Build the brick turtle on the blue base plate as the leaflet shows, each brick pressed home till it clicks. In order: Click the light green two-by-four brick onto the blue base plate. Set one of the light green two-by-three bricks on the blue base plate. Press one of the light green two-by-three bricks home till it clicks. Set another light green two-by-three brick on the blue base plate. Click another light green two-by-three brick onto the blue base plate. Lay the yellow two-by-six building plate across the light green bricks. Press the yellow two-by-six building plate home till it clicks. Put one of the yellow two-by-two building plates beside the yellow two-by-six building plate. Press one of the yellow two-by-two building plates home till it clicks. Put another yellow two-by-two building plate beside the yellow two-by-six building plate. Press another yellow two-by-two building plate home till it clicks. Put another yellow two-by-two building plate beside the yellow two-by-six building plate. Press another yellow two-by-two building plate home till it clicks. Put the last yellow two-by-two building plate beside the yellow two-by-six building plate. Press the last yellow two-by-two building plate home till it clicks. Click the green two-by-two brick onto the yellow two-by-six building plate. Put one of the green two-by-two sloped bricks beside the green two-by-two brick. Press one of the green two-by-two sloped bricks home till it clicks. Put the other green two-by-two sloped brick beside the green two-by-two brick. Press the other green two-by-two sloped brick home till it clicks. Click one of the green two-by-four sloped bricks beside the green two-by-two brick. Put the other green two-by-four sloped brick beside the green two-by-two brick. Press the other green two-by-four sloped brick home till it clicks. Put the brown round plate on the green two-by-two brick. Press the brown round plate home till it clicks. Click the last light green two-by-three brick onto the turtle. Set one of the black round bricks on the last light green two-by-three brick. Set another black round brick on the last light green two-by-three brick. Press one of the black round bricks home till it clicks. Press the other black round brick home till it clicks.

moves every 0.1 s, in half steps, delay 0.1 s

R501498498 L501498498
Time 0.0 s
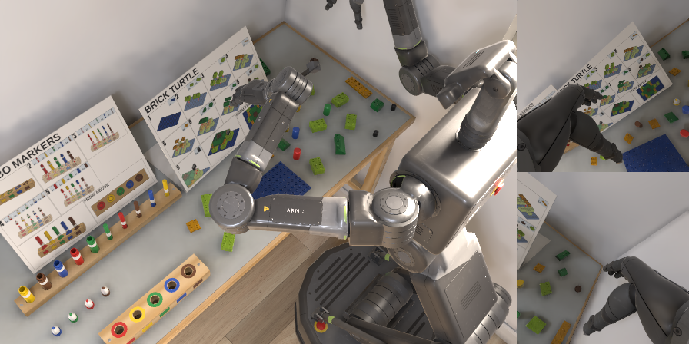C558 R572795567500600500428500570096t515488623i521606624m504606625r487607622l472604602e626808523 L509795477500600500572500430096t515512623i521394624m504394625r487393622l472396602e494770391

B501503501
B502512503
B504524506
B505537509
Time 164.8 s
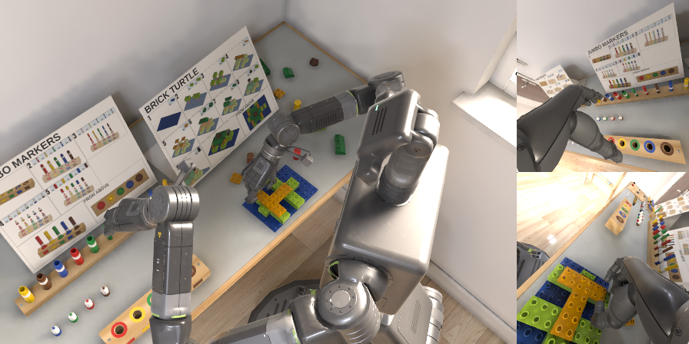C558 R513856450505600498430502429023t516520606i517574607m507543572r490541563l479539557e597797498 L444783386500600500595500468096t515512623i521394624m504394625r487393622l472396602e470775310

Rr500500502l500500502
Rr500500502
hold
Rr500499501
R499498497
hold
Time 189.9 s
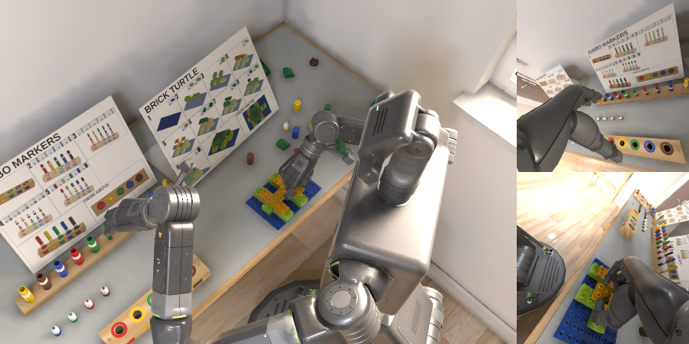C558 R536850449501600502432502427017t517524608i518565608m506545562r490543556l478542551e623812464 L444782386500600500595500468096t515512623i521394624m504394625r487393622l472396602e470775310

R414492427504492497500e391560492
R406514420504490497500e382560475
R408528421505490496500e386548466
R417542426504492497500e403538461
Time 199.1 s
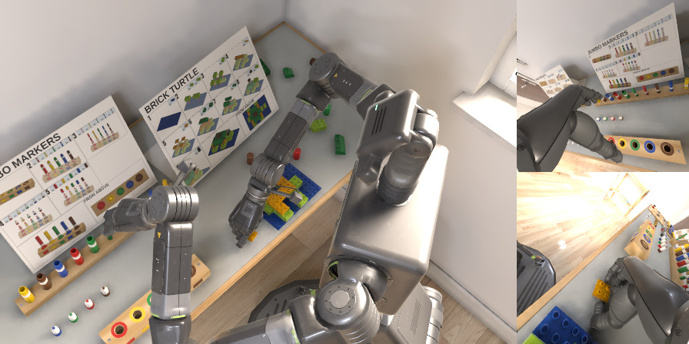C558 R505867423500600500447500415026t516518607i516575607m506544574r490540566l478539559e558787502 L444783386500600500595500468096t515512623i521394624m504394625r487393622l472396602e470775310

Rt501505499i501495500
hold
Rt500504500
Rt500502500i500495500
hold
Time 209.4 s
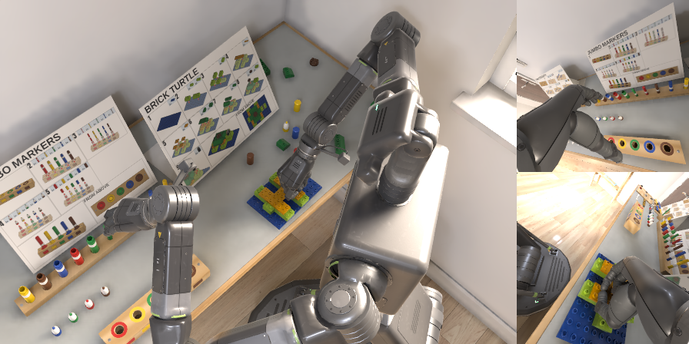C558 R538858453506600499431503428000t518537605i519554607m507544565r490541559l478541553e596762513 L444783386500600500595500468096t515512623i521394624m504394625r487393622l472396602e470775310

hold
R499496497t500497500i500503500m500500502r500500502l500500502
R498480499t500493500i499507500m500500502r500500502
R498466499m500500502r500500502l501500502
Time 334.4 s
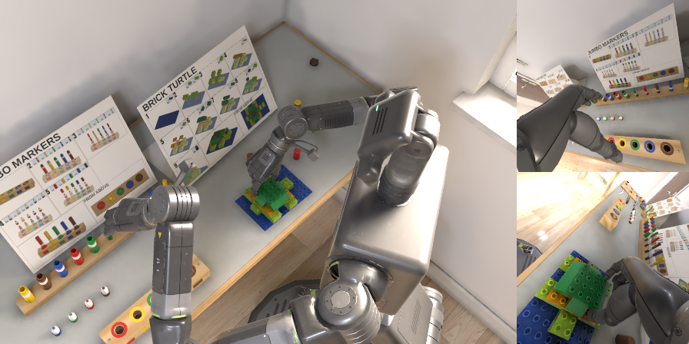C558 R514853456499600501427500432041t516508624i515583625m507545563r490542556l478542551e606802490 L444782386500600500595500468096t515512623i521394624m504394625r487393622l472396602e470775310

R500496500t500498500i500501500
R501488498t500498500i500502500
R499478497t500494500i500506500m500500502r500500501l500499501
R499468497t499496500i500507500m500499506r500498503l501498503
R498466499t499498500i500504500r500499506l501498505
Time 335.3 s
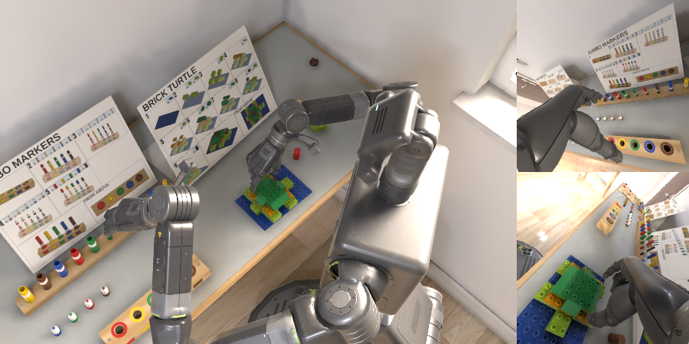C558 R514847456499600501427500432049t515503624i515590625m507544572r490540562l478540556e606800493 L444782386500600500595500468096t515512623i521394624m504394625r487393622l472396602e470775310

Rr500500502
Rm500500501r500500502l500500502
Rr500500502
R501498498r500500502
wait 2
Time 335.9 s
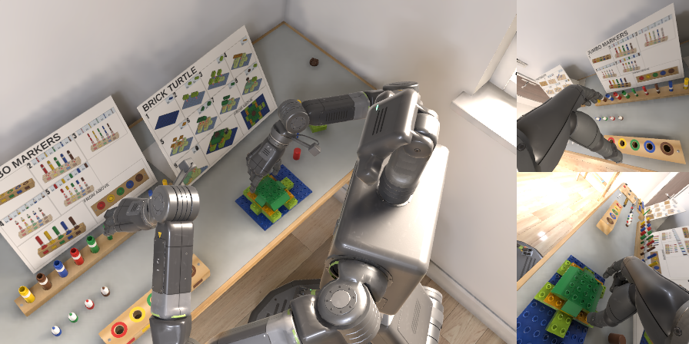C558 R515847456499600501427500432049t515503624i515590625m507544574r490540566l478540559e606800492 L444782386500600500595500468096t515512623i521394624m504394625r487393622l472396602e470775310

R501498498
Rl501499501
hold
R501500498t500505500i500495500
Rt500511500i500489500
R502502496t500511500i500488500
R501502498t500511500i500488500
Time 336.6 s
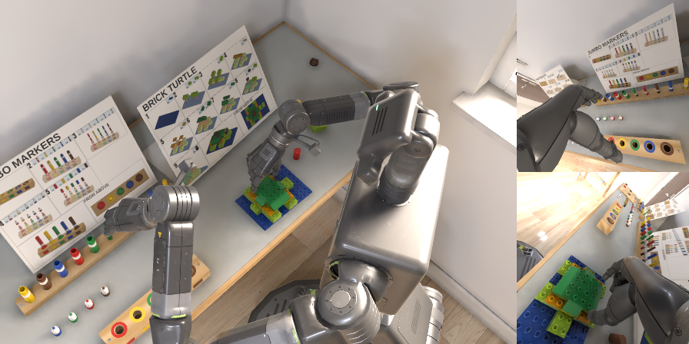C558 R515847456499600501427500432036t515512625i515581625m507544574r490540566l479539560e606800492 L444782386500600500595500468096t515512623i521394624m504394625r487393622l472396602e470775310

R501502498t500510500i500488500
R500502500t500509500i500488500
R501502498t500509500i501487500
R501502498t500510500i501488500
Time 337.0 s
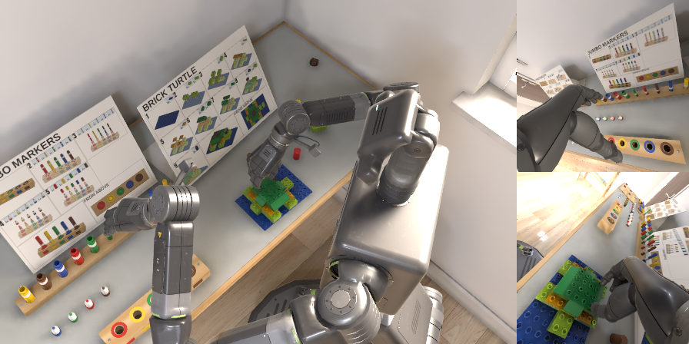C558 R515848456499600501427500432017t515522625i515566626m507544574r490540566l479539560e606800492 L444782386500600500595500468096t515512623i521394624m504394625r487393622l472396602e470775310

Rt500511500i500494500
Rt500506500
Rt501504498i501493498m500500499r500500499l500500499
Rt500502500i500498500m499500500r499500500
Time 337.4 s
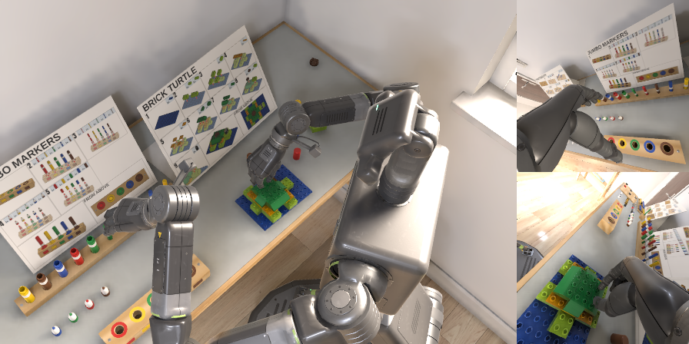C558 R515849456499600501427500432004t515532624i516559625m507544574r490540566l479539560e606800492 L444782386500600500595500468096t515512623i521394624m504394625r487393622l472396602e470775310

Rt500502500i500498500
Rt500506499i500496499m500500499r500500499
Rt500501500i500501500m501500500r500500501
Rt500502499i500498499r500501500
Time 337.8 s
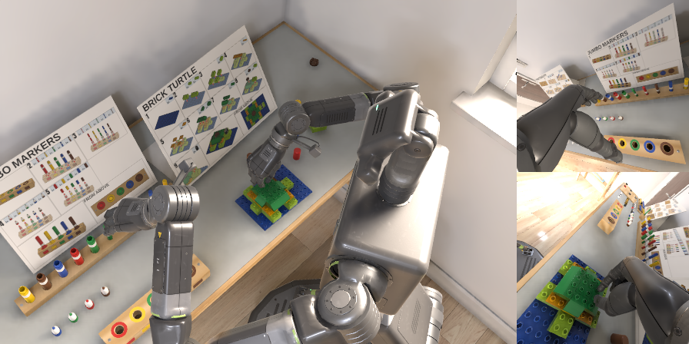C558 R515849456499600501427500432000t515536624i516556625m507544574r490540566l479539559e606800492 L444782386500600500595500468096t515512623i521394624m504394625r487393622l472396602e470775310

Rt501505499i501495499m500500499r500501499l500501499
Rt500499500i500501500m499500500r500501500l500500501
Rt500503499i500498499m499500499r500500499l500501500
Rt499498501i499505501m500500501r500499501l500500501
hold
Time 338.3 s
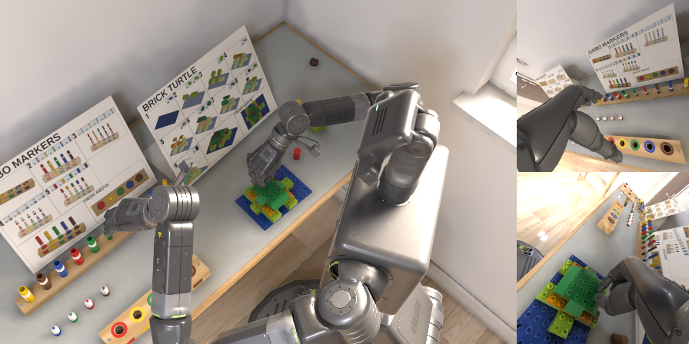C558 R515849456499600501427500432000t515538623i517554624m506544573r490541565l478539559e606800492 L444782386500600500595500468096t515512623i521394624m504394625r487393622l472396602e470775310

Rr500500501
hold
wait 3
R500502500
R500510500
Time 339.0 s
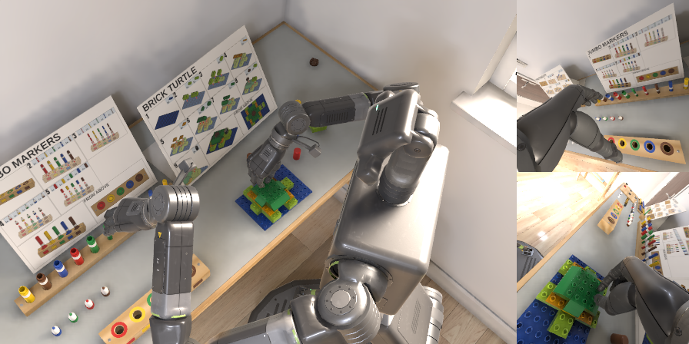C558 R515849456499600501427500432000t515536624i516557625m506544574r490540566l478539560e606800492 L444782386500600500595500468096t515512623i521394624m504394625r487393622l472396602e470775310

R501520498
R501530498e501514485
R503536499
hold
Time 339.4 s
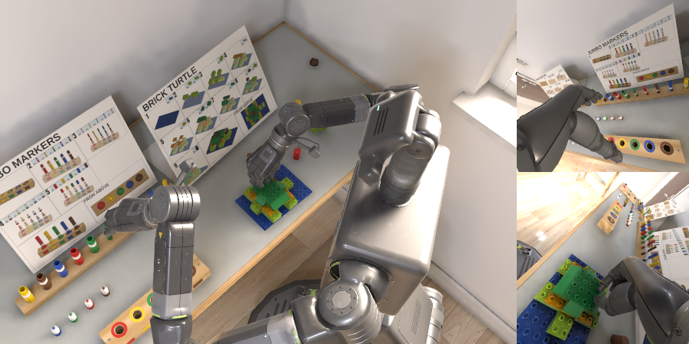C558 R514849456497600501427499432000t515534624i516556625m506544574r490540566l478539560e606801491 L445782386500600500595500467096t515512623i521394624m504394625r487393622l472396602e470775310

Rt501506499i501498500m500500499r500500499l501500499
Rt501511497i501493498m500500497r500500497l501500497
R504524500t502514496i502490497
R504504500i501491497m500500497r500500497
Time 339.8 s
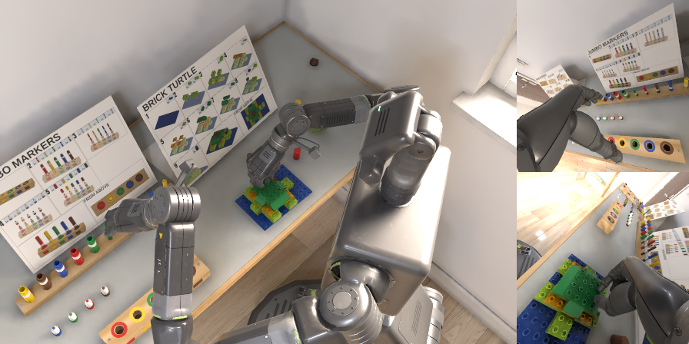C558 R514849456497600502427499432000t515534624i516556625m506544572r490540564l479539558e606802491 L444782386500600500595500468096t515512623i521394624m504394625r487393622l472396602e470775310

R504494500t501513496m500500497r500500497l501500498
R503494499t501511497i501492497m500500497l501500498
R501494498t501506498i501495498m500500497r500500497l500500498
Rt501504499i501498499m500500497r500500497l500500498
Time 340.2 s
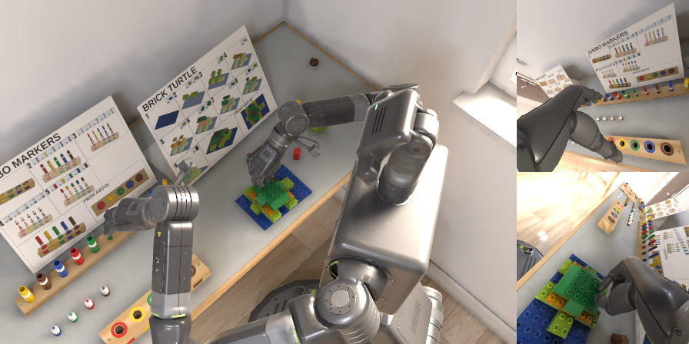C558 R515849456499600501427500432000t515536624i516557625m506544569r490540561l479539555e606801492 L444782386500600500595500468096t515512623i521394624m504394625r487393622l472396602e470775310

Rr500501498l500501499
Ri500497499m500500499
Rm500500501r500501501
R500492500t500502500l500500501
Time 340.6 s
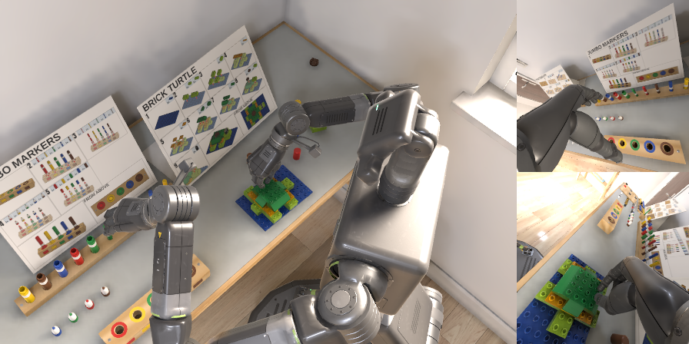C558 R515849456499600501427500432000t516539623i516555624m507544567r490541559l479540554e606801492 L444782386500600500595500468096t515512623i521394624m504394625r487393622l472396602e470775310

R500476500t500498500i500502500m500500502r500500502l500500502
R500468500t499495501i499505501m500498504l500499504
R501476498t499494501i499506501m500499504r500500502l500499504
Rm500499504r500500502l500499503
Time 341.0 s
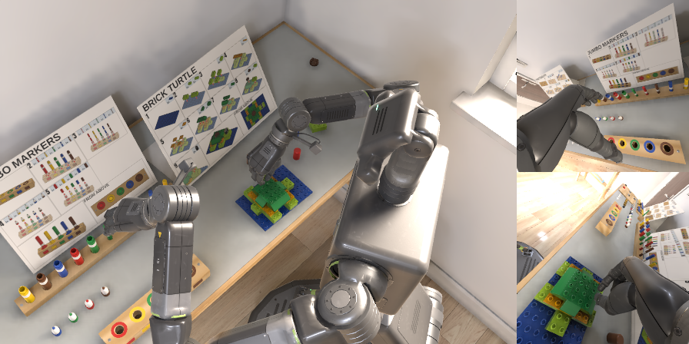C558 R515844456498600501427500432000t515536624i516559625m507543571r490541562l479539557e606799493 L444782386500600500595500468096t515512623i521394624m504394625r487393622l472396602e470775310

hold
Rm500500502r500500502l500500501
Rm500501501
Rt500496501i499505502
Rt500485503i499518503r500500501
Rt500469502i498533501
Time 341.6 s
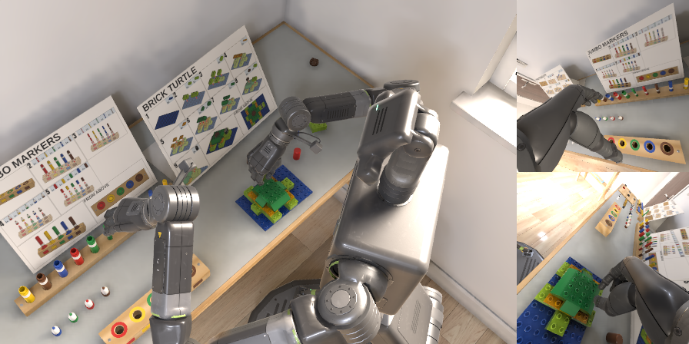C558 R515844456499600501427500432007t514532625i515564627m507544574r491541564l478539559e606799493 L444782386500600500595500468096t515512623i521394624m504394625r487393622l472396602e470775310

Rt500462499i499537497r500500501
Rt501469495i501527495r500500501
Rt501482496
hold
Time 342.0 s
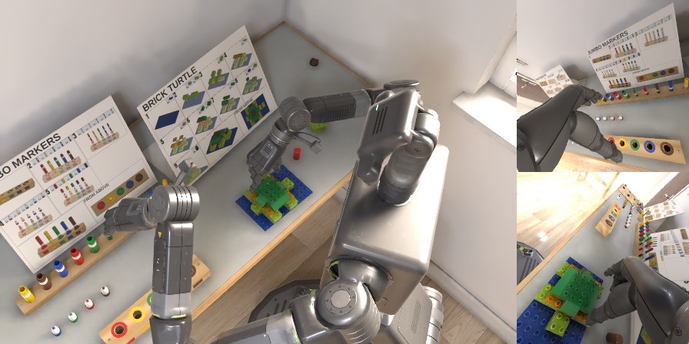C558 R515844456499600501427500432065t515492624i514601625m507544574r491541565l478539559e606799493 L444782386500600500595500468096t515512623i521394624m504394625r487393622l472396602e470775310

hold
hold
R507494522500514500500t500504501i500498500
R517492550500530500500t500510501i500492500e541478499
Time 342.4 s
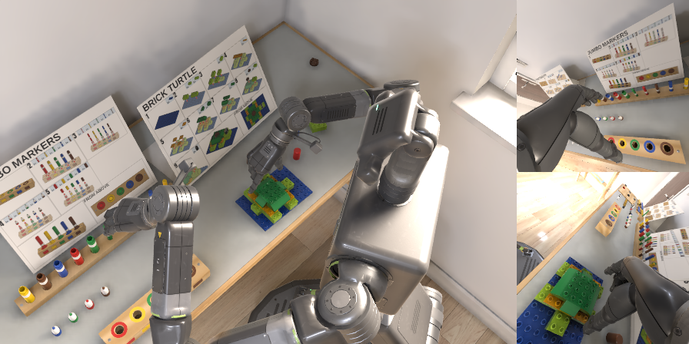C558 R515844456499600501427500432069t515488623i515601625m507544574r491541566l478539559e607798493 L444782386500600500595500468096t515512623i521394624m504394625r487393622l472396602e470775310

R527490576500546500500t500512501i500490500e565468494
R534490593500556500500t500512499e572470484
R540492608500564500500t500511494i500492491e573478469
R541494617501570498500t499512488i500489484e567494456
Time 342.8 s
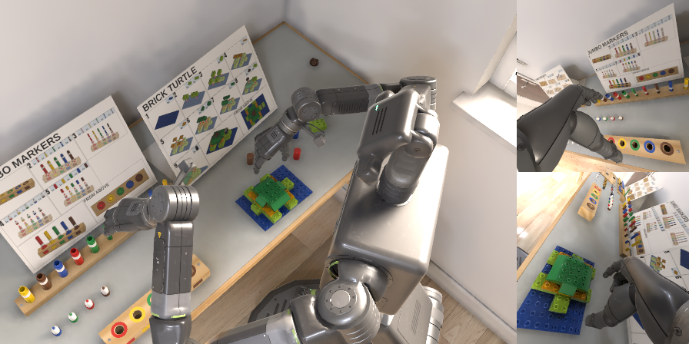C558 R521842472499600501409499460049t516502624i515590625m507544574r491541566l478539559e621793490 L444782386500600500595500468096t515512623i521394624m504394625r487393622l472396602e470775310

R543496623501574498500t500511484i501489483e555508448
R541500622501572498500t500507489i500498492
R542504620500572500500t501505493i501497496
R540504624500574500500t500501500i500499500
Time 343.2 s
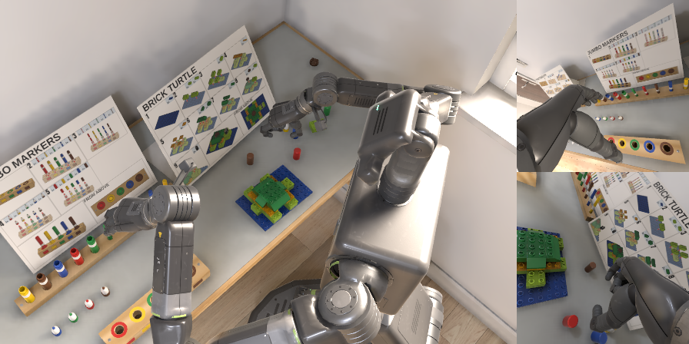C558 R529842497500600501400500508031t516515609i516579609m507544574r491541566l478539559e630795481 L444782386500600500595500468096t515512623i521394624m504394625r487393622l472396602e470775310

R541506622501574498500t500503500i501495499m500500498r500500498l501500499
R541506622501574498500t500501499i500499499m499500500r500500501l501500500
R541510622501572498500t500504498i500497499r499500500
R540512621500572500500t500499499i500501500r499500501l500500501
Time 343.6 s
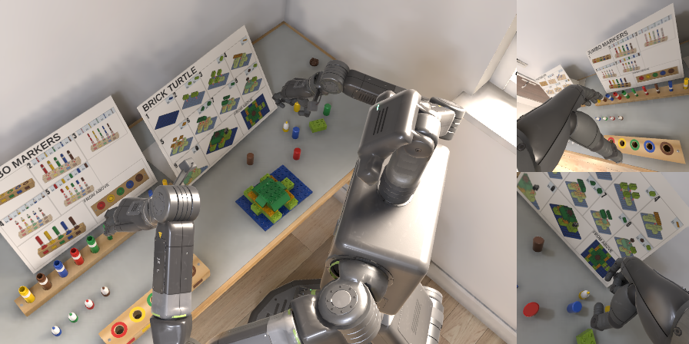C558 R538843521500600500417500556026t516518607i516575608m506544573r491541565l479539559e628801475 L444782386500600500595500468096t515512623i521394624m504394625r487393622l472396602e470775310

R541512619500572500500t500499499i500501500m500500501
R539514618501574498500t500499500
R540516621501574498500
R538518620503574499500
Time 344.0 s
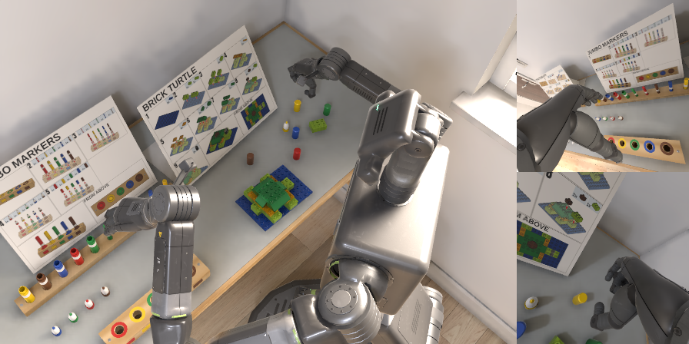C558 R546846546500600499454501589027t516518607i516576607m506544574r490541566l479539560e618807477 L444782386500600500595500468096t515512623i521394624m504394625r487393622l472396602e470775310

R538520620503574499500
R536522615501572498500
R535524607501568498500
R534526602501564498500
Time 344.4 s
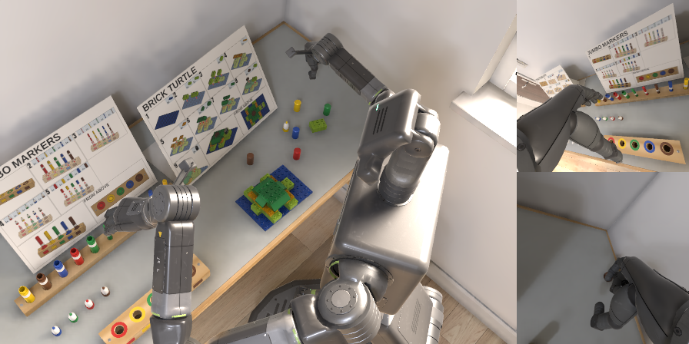C558 R555851570500600499503501600027t516518607i516576607m506544574r490541566l479539560e602809485 L444782386500600500595500468096t515512623i521394624m504394625r487393622l472396602e470775310

R526524582503552499500
R519520562503540499500
R508510532503522499500
R502502510
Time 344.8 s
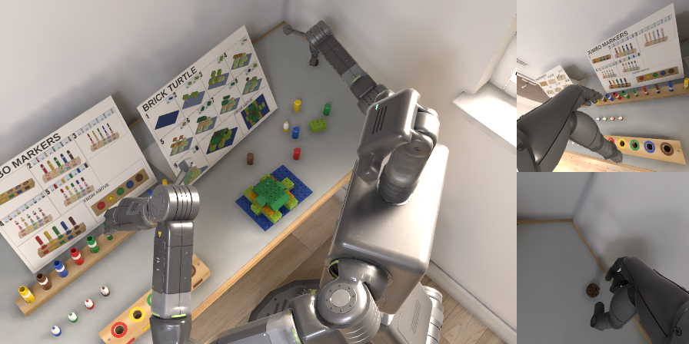C558 R560856586500600500536500593027t516518607i516576607m506544574r490541566l479539560e589805493 L444782386500600500595500468096t515512623i521394624m504394625r487393622l472396602e470775310

R498498499500502500500
hold
hold
hold
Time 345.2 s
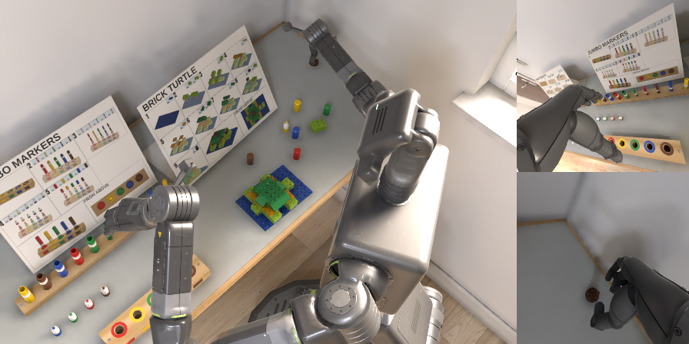C558 R560856586500600500537500593027t516518607i516576607m506544574r490541566l479539560e588804493 L444782386500600500595500468096t515512623i521394624m504394625r487393622l472396602e470775310

R500528500500502500500
R500558500500504500500
R499564497500504500500
R499540497
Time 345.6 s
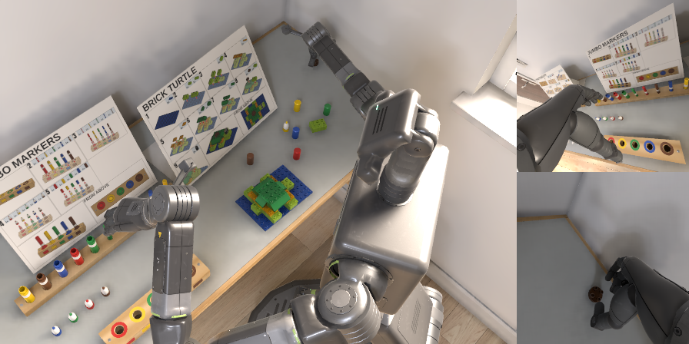C558 R560864587500600499539501592027t516518607i516576607m506544574r490541566l479539560e585805493 L444782386500600500595500468096t515512623i521394624m504394625r487393622l472396602e470775310

R501516498
hold
hold
hold
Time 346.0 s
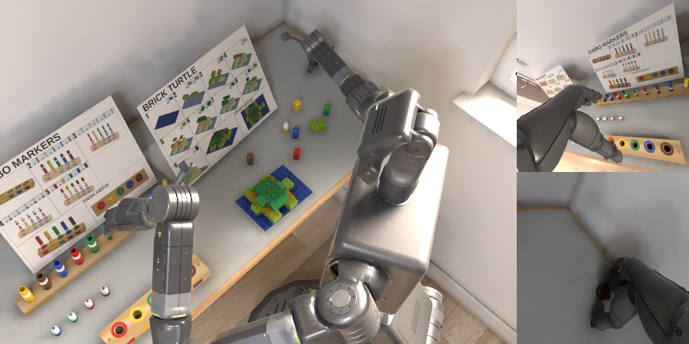C558 R560867587500600500539500592027t516518607i516576607m506544574r490541566l479539560e584805493 L444782386500600500595500468096t515512623i521394624m504394625r487393622l472396602e470775310

hold
Rt501505500i500496501
hold
Ri501495501
Ri500495501
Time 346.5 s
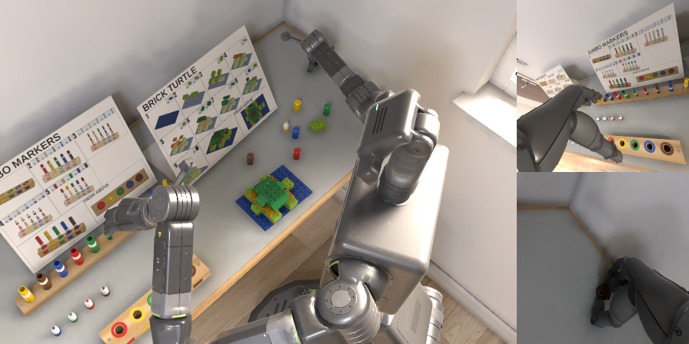C558 R560867587500600500539500592020t517522607i517572607m506544574r490541566l479539560e584805493 L444782386500600500595500468096t515512623i521394624m504394625r487393622l472396602e470775310

Ri500495501
Rt500499500i501495500
Rt500496500i501495500
Ri501495500
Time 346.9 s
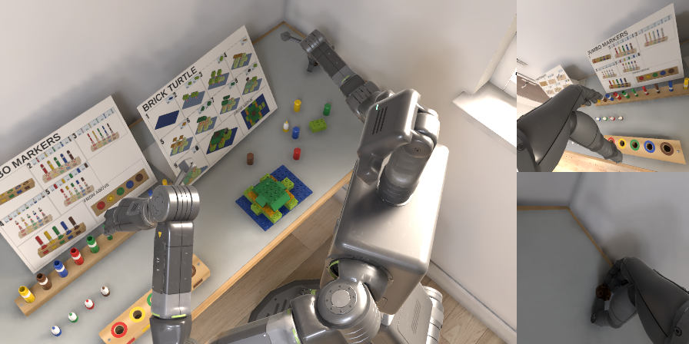C558 R560867587500600500539500592018t517522607i518567607m506544574r490541566l479539560e584805493 L444782386500600500595500468096t515512623i521394624m504394625r487393622l472396602e470775310

R500500496t500501500i500499500
Rt500505499i500499499m500500499r500500499l500500499
Rt500508498i500497498m500500497r500500497l501500497
Rt500507498i500495498
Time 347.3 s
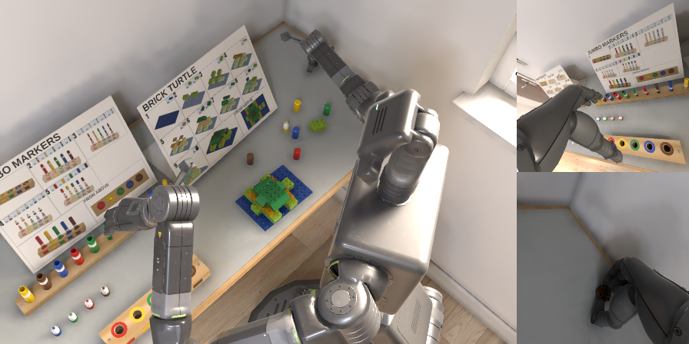C558 R560867587500600500539500592017t517523606i518566607m506544574r490541565l478539559e584805493 L444782386500600500595500468096t515512623i521394624m504394625r487393622l472396602e470775310

Ri501493498m500500497r500500497
Ri501493498m500500497r500500497l501500498
Rm500500497l500500498
Rm500500497r500500497l500500498
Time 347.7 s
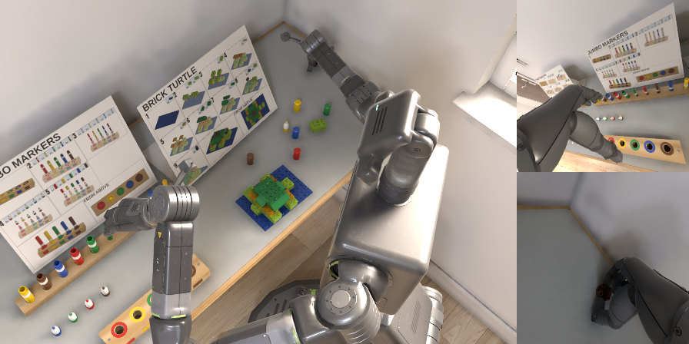C558 R560867586500600500539500592016t517524607i517567607m506544569r490540561l479539556e584805493 L444782386500600500595500468096t515512623i521394624m504394625r487393622l472396602e470775310

Rm500500497r500501497l500500498
R501498498
R501486498m500500497r500501497l501501498
R500468496500498500500
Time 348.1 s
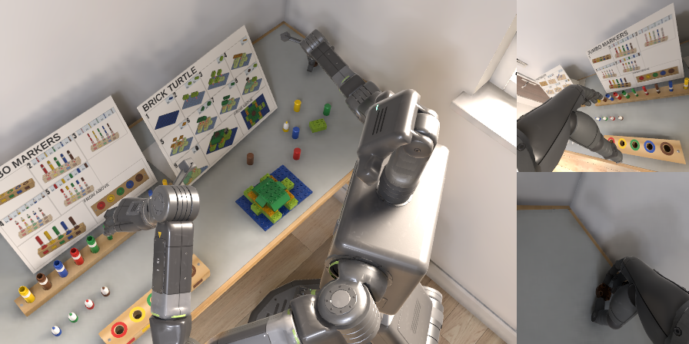C558 R560867586500600499539501592015t517525607i517567608m506544566r490541558l479540553e584805493 L444782386500600500595500468096t515512623i521394624m504394625r487393622l472396602e470775310

R493448478500484500500m501500497r500501498l500501498e547506489
R487438452500466500500
R478440418500448500500m500501498r500501499l500501499
R470446395500436500500
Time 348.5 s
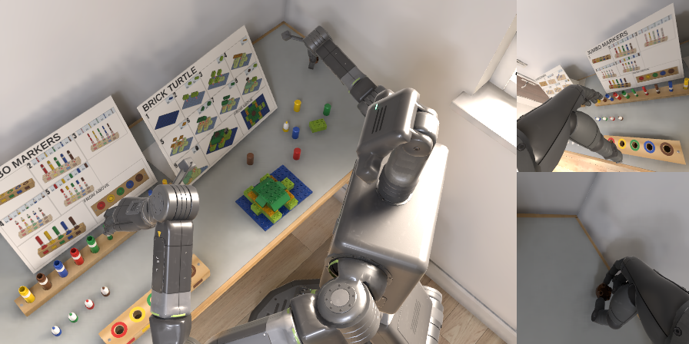C558 R557857578500600500520500598015t517525607i517567608m507544563r490542556l478541551e597808488 L444782386500600500595500468096t515512623i521394624m504394625r487393622l472396602e470775310

R466454382500430500500
R464462376500428500500
R462470371497426501500
R462476371497426501500e580480466
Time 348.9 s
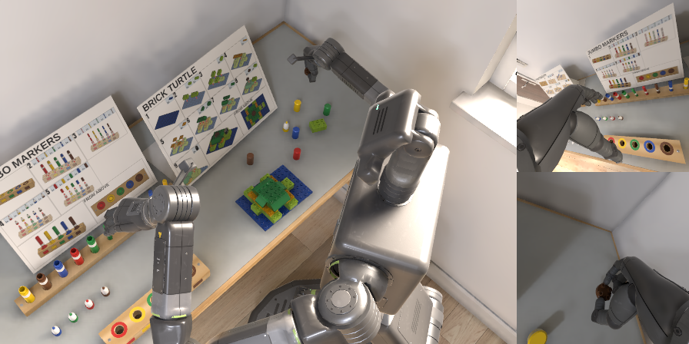C558 R550849554501600500471500596016t517525607i517567608m506545562r490542556l478541551e615809477 L444782386500600500595500468096t515512623i521394624m504394625r487393622l472396602e470775310

R462482373497428501500e571472472
R461486370499428502500e563468479
R461488370499426502500e552468487
R461490370497426501500e543466496
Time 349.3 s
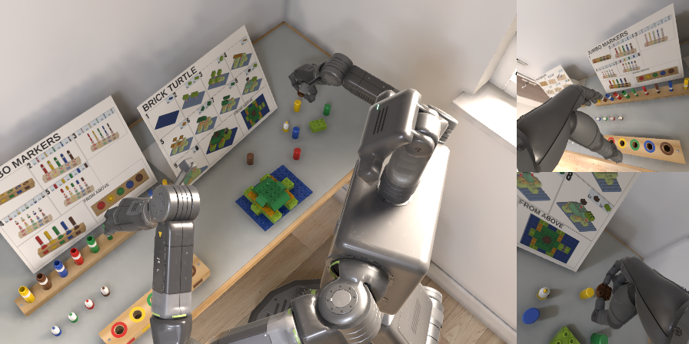C558 R543846529500600501429500571016t517525607i517567608m506545562r490542556l478541551e628803473 L444782386500600500595500468096t515512623i521394624m504394625r487393622l472396602e470775310

R461492370498426499500e533464506
R461496370500428500500e523464517
R460500372499428502500
R460500372497428501500
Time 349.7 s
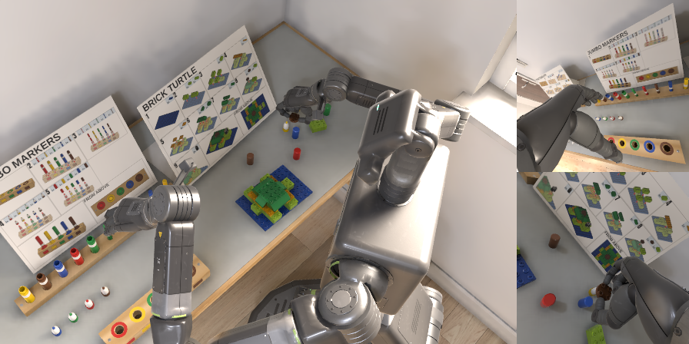C558 R536845503501600501404501527016t517525607i517567608m506545562r490542556l478541551e633796476 L444782386500600500595500468096t515512623i521394624m504394625r487393622l472396602e470775310

R460502372497428501500
R459506369498428499500
R460508372499428502500
R461510375499428502500e437502550
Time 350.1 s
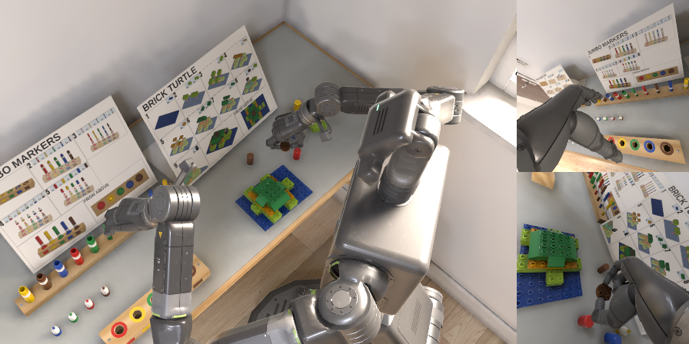C558 R528847477501600501402501478016t517525607i517567608m506545562r490542556l478541551e628792486 L444782386500600500595500468096t515512623i521394624m504394625r487393622l472396602e470775310

R462514380499432502500e427520538
R464516390500436500500e421534524
R471518410500446500500
R476516430498458499500
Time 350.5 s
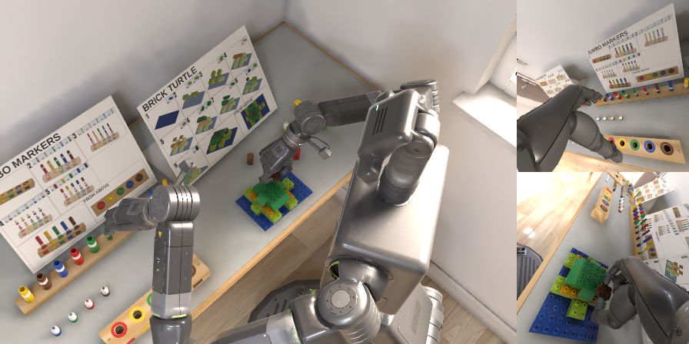C558 R522850457501600501419501442016t517525607i517567608m506545562r490542556l478541551e617796491 L444782386500600500595500468096t515512623i521394624m504394625r487393622l472396602e470775310

R488512459497478501500
R495504484499492502500t498504498r499501500
hold
hold
